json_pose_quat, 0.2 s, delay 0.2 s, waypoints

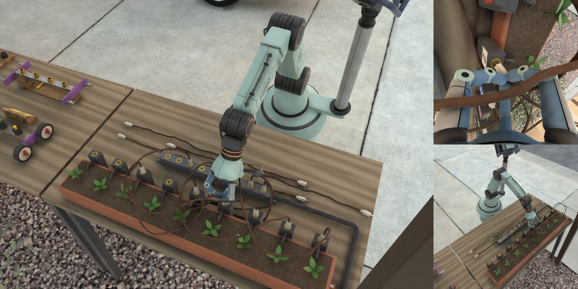R 603 -23 981, 45 -1 -90, 86 -28 43, 2, tips 0 -7 129, 9 4 133, -10 4 133. Base. Camera 1103 230 1908, -57 -30 -77, -42 90 -3
{"arm": {"position": [0.603, -0.023, 0.981], "rotation": [0.140, 0.778, 0.585, 0.181], "gripper": 0.002, "thumb": [0.000, -0.007, 0.129], "index": [0.009, 0.004, 0.133], "middle": [-0.010, 0.004, 0.133]}, "base": [0.000, 0.000, 0.000]}

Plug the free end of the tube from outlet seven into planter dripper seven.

{"arm": {"position": [0.596, -0.016, 0.976], "rotation": [0.146, 0.773, 0.604, 0.123], "gripper": 0.000, "thumb": [0.000, -0.006, 0.129], "index": [0.000, 0.000, 0.126], "middle": [0.000, -0.001, 0.126]}}
